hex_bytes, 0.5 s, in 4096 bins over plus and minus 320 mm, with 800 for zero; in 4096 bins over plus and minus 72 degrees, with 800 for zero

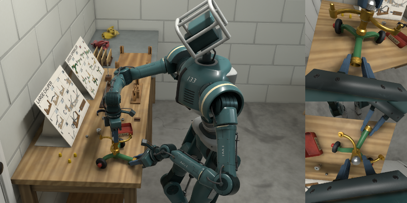R -168 981 1341, 0 100 1, 27 1 -96, 37. L -79 1086 1299, -74 57 35, 43 -1 91, 31. Base. Camera 1111, 0 51 86, 100 -1 0

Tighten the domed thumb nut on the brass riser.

8007FA8037FC7F5177AA0800800800800800800D10800800800
